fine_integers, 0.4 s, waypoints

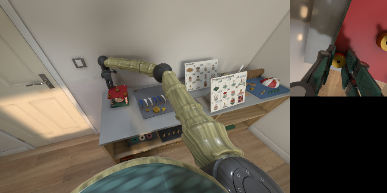R 935 16 950, 0 1 -100, -100 8 0, 23. Base. Head -21 42. Camera 128 -29 1489, 69 -26 -68, -35 -94 0
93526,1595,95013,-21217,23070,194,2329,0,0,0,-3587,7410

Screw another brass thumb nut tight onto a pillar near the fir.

93550,1573,94982,-10071,29703,158,36,1,2,-1,-3586,7409
